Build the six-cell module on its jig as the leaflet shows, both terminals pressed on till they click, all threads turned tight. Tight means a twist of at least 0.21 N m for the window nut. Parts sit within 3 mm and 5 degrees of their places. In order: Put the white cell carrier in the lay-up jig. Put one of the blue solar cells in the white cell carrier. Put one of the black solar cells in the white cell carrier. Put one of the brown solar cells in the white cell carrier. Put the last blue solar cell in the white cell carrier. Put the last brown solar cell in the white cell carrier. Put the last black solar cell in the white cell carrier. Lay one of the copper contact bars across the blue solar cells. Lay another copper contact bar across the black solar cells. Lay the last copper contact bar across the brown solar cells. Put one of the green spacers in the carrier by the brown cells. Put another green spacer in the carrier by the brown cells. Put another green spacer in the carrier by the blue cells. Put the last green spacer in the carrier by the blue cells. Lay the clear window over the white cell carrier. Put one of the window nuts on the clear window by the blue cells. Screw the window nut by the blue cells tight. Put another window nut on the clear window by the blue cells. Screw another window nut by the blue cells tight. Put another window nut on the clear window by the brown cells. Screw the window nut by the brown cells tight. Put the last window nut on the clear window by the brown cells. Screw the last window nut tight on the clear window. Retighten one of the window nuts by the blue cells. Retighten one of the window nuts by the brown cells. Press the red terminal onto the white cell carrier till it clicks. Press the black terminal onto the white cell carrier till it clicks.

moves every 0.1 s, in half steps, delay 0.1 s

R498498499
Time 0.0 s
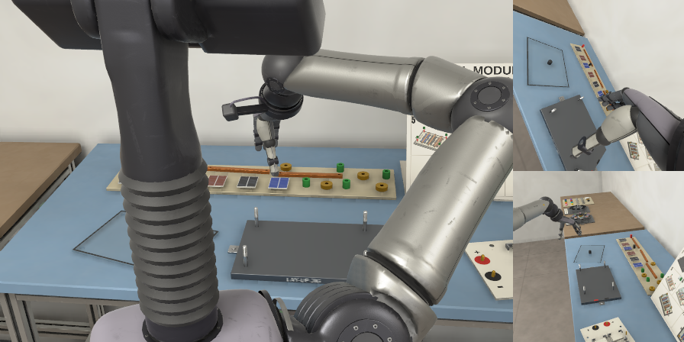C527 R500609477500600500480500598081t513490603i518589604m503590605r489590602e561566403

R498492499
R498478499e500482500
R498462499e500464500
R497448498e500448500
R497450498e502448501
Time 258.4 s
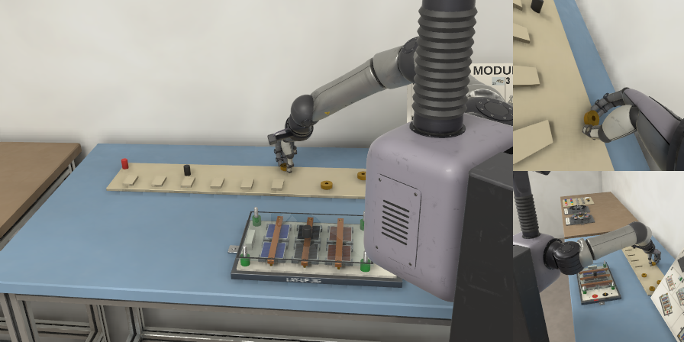C527 R511669589500600502465498594023t512521605i520557606m505557606r491534555e574588530

Rt500504499i500498499m500498499
Rt501509498i499497499m500497498r500500499
Rt502514496i499496498m500496497r500500497
Rm500495498
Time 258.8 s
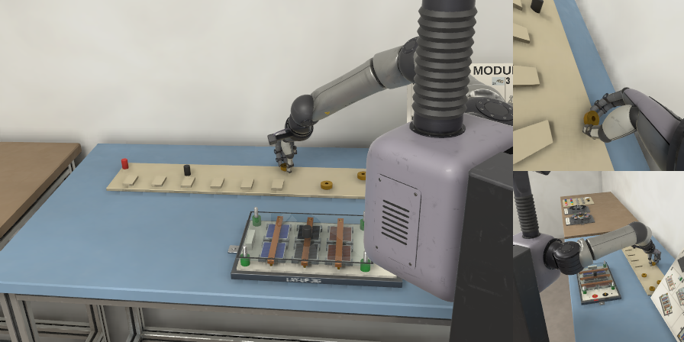C527 R511669590500600502465498594021t513522605i520556605m505556605r491534554e574588530

Rt501513497i499494499m500494498
Rt500512497i499493499m500493498r500500498
Rr500500498
Ri499493498r500500498
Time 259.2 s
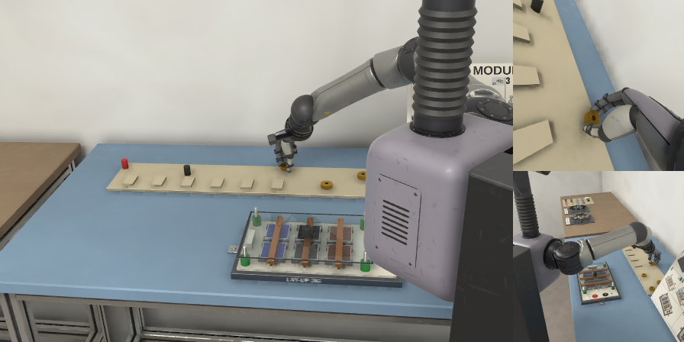C527 R511669590500600502465498594021t513523605i520556606m505556605r491534551e574588530

hold
Rr500501498
hold
R499486497
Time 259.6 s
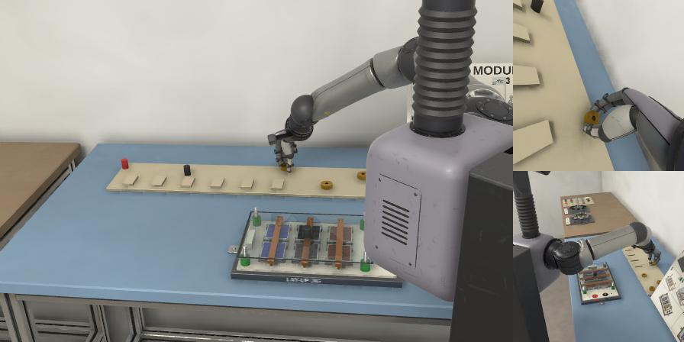C527 R511669590500600502465498594021t513523605i520556605m506556605r491535549e574588530

R499464497t501512497r500501498
R498430492502498501500
R495396482502494501500
R489386453500486500500
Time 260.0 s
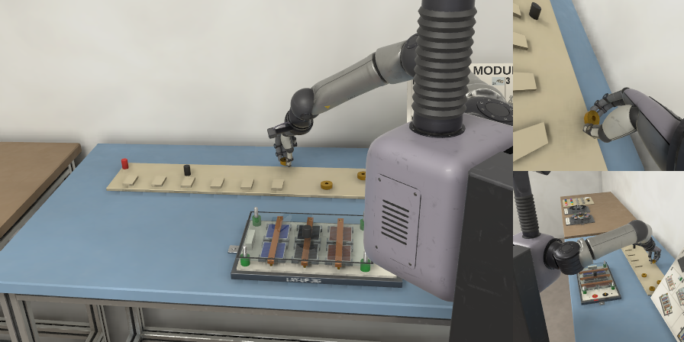C527 R510661589500600502464498593021t513523605i520556605m506556605r491536547e577584530

R479400415500472500500e555448487
R469430376498460499500
R462460352500450500500
R458480339500446500500
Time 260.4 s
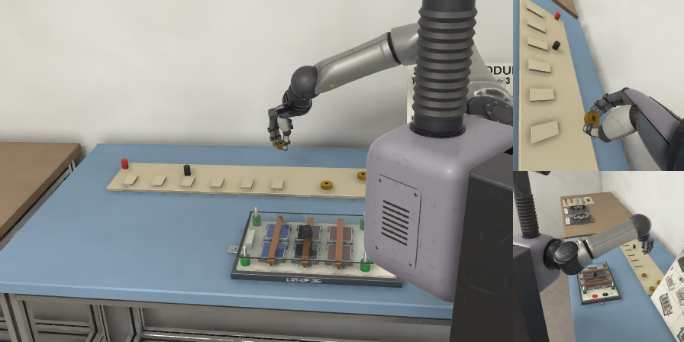C527 R506648574499600502448498586021t513523605i520556605m506556605r491536547e585576528

R455492333500444500500
R456498331498444499500
R456500331498442499500e495488497
R457500334497444501500e487490498
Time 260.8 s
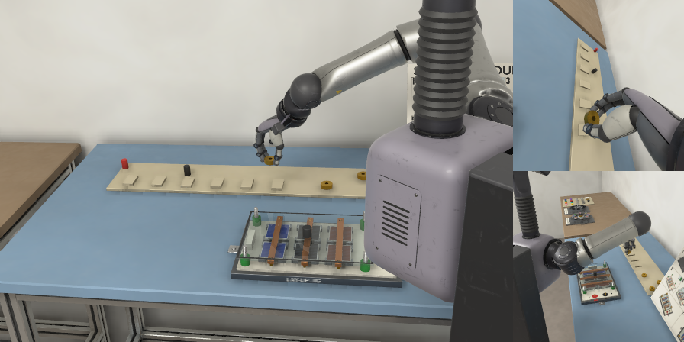C527 R499647548499600502425498566021t513523605i520556605m506556605r491536547e586573527

R458500339497446501500e478492500
R465508364497454501500
R475524400498466499500
R484530438500478500500
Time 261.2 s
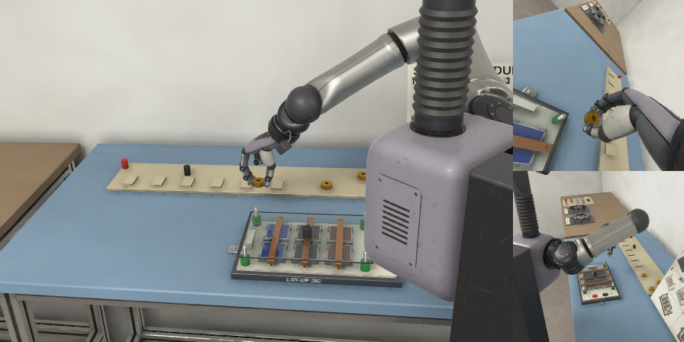C527 R494648526499600501411498545021t513523605i520556605m506556605r491536547e582572527

R493524468
R496512485
hold
hold
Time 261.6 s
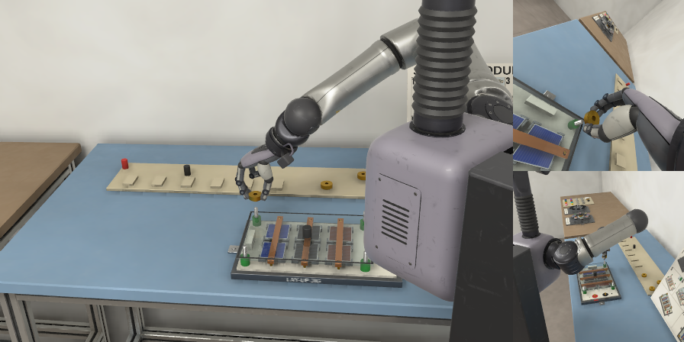C527 R493652523498600501409498540021t513523605i520556605m506556605r491536547e580574527

hold
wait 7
R499512497498500499500
R499524497
R499526497
